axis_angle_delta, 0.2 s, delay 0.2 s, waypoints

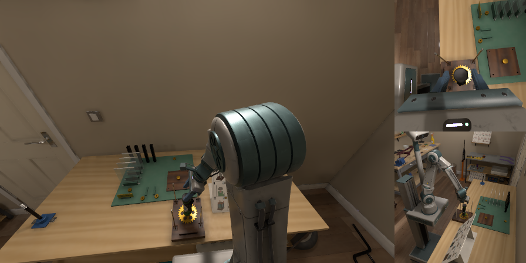R 373 163 232, 0 49 -87, 100 1 0, 54. Base. Camera 12 142 811, 83 -7 -55, -9 -100 0

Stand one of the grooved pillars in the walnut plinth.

position: 0.1 0.1 1.9; rotation: -0.05 0.96 0.28 0.2
base: 0.0 0.0 0.0
